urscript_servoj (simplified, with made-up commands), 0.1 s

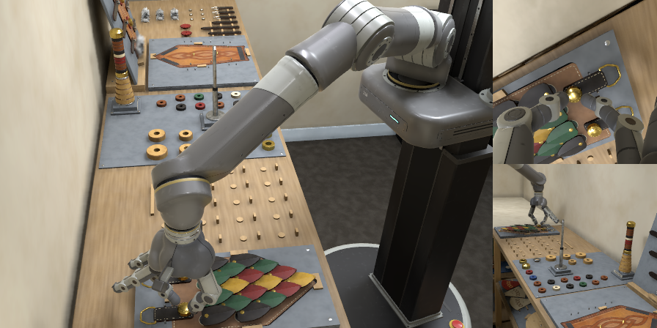R joints -35 66 -23 59 3 68 38, 722 284 55, 3 -3 -100, 74 -68 4, 17, tips 0 -21 175, 30 122 159, 0 19 178, -30 125 157. Torso joints 830. Base. Camera 864 953 861, -30 -75 -59, -93 36 2
servoj([-0.6150, 1.1449, -0.3953, 1.0376, 0.0543, 1.1816, 0.6605])
rq_move(227)
set_thumb([0.000, -0.021, 0.175])
set_index([0.030, 0.122, 0.159])
set_middle([0.000, 0.019, 0.178])
set_ring([-0.030, 0.125, 0.157])
set_torso([0.830])
set_base([0.000, 0.000, 0.0000])

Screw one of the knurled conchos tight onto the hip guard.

servoj([-0.5671, 1.1183, -0.3022, 1.0595, -0.0132, 1.1417, 0.2248])
rq_move(225)
set_thumb([0.000, -0.021, 0.176])
set_index([0.030, 0.125, 0.157])
set_base([0.000, 0.000, 0.0001])
